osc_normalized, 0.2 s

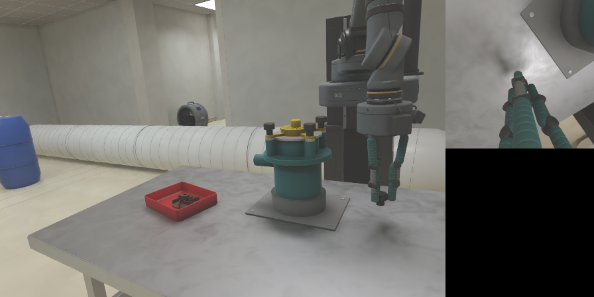R 521 139 825, 0 0 -100, 4 -100 0, 25. Camera 1204 192 1104, -81 -54 -23, -54 84 -9

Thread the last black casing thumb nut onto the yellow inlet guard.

[-0.008, -0.038, 0.307, -0.002, 0.009, 0.362, 0.75]
